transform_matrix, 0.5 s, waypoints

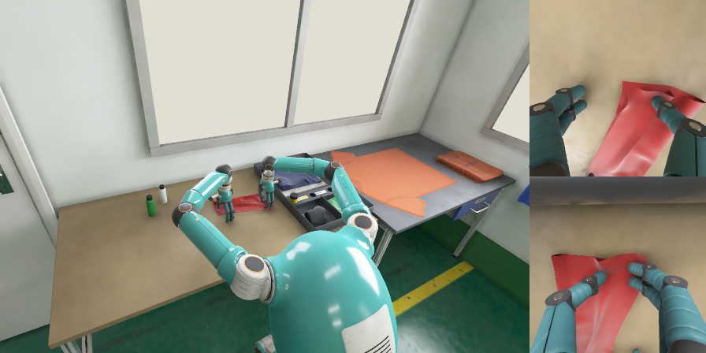R 587 -107 818, 0 1 -100, -100 -4 0, 30, tips 0 -25 145, 12 22 147, -12 23 146. L 599 112 817, -2 0 -100, 100 7 -2, 93, tips 0 57 145, 12 -52 147, -12 -52 146. Base. Camera -362 509 1727, 70 -45 -55, -49 -87 8
right matrix: 0.039 -0.999 -0.004 0.587 -0.999 -0.039 0.008 -0.107 -0.008 0.003 -1.000 0.818; gripper: 0.030; thumb: 0.000 -0.025 0.145; index: 0.012 0.022 0.147; middle: -0.012 0.023 0.146
left matrix: -0.073 0.997 -0.017 0.599 0.997 0.073 -0.003 0.112 -0.001 -0.017 -1.000 0.817; gripper: 0.093; thumb: 0.000 0.057 0.145; index: 0.012 -0.052 0.147; middle: -0.012 -0.052 0.146
base: 0.000 0.000 0.000

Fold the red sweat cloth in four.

right matrix: 0.039 -0.999 -0.004 0.587 -0.999 -0.039 0.005 -0.110 -0.006 0.004 -1.000 0.812; gripper: 0.033; thumb: 0.000 -0.024 0.146; index: 0.012 0.027 0.148; middle: -0.012 0.024 0.146
left matrix: -0.072 0.997 -0.014 0.600 0.997 0.072 -0.002 0.113 -0.001 -0.014 -1.000 0.818; gripper: 0.092; thumb: 0.000 0.056 0.146; index: 0.012 -0.053 0.147; middle: -0.012 -0.053 0.147
